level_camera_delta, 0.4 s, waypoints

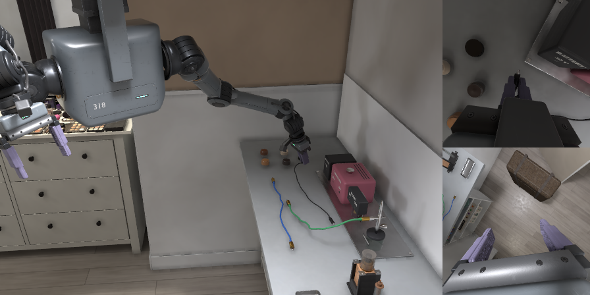R -403 423 770, 27 96 -10, -64 10 -76, 94. L 356 897 1587, 32 94 13, 36 0 -93, 11. Base. Camera 962, -1 46 89, 100 3 0

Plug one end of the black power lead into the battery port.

L502494489499518500489 B500500500
